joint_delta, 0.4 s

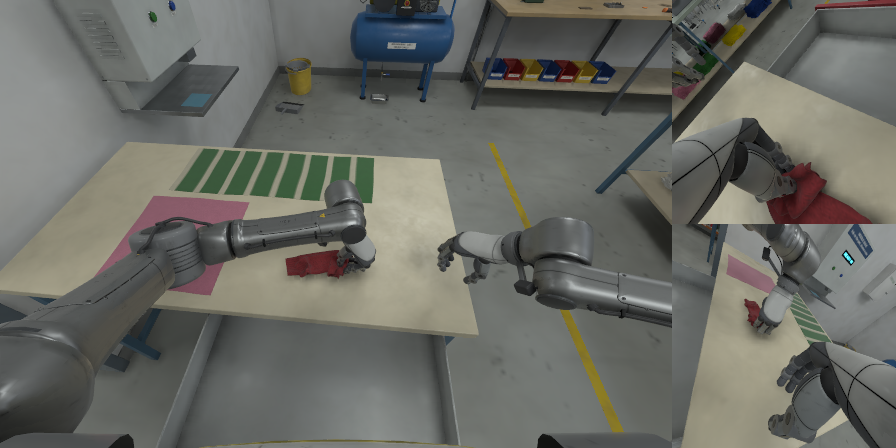R joints 21 80 -54 134 43 -37 24, 464 -287 924, 0 1 -100, 70 71 1, 40, tips 14 22 135, 25 79 135, 7 78 135, -11 79 131. L joints 53 20 -69 95 63 -79 -35, 531 -28 841, 17 36 -92, 37 84 40, 5, tips 16 -38 136, 26 -58 137, 7 -60 136, -11 -58 132. Torso joints 813. Base. Head 0 50. Camera 132 -3 1506, 64 0 -77, 0 -100 0

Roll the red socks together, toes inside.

R500500500500500499500499t500500500i500500500m500500500r500500500 L491516521505526516475495t501491498i499507498m499506499r500506500 B500500500
